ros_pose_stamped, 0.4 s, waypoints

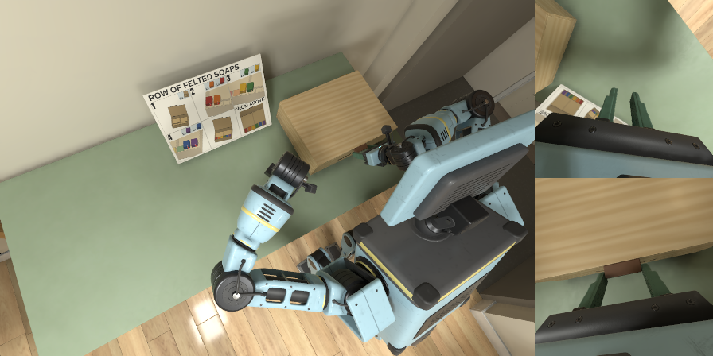R 426 -123 934, 50 -2 -87, -3 -100 1, 61. L 452 275 1046, 15 0 -99, -41 91 -6, 24. Base. Camera 290 486 1868, 22 -23 -95, -49 -87 10
right_pose: {position: {x: 0.4260, y: -0.1232, z: 0.9340}, orientation: {x: 0.966, y: -0.013, z: 0.257, w: 0.006}}
right_gripper: {position: 0.0607}
left_pose: {position: {x: 0.4520, y: 0.2755, z: 1.0456}, orientation: {x: -0.213, y: 0.974, z: -0.014, w: 0.072}}
left_gripper: {position: 0.0242}
base: {forward: 0.0000, left: 0.0000, turn_left: 0.000}

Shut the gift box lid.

right_pose: {position: {x: 0.4270, y: -0.1213, z: 0.9339}, orientation: {x: 0.967, y: -0.012, z: 0.255, w: 0.008}}
right_gripper: {position: 0.0839}
left_pose: {position: {x: 0.4520, y: 0.2759, z: 1.0455}, orientation: {x: -0.213, y: 0.974, z: -0.014, w: 0.072}}
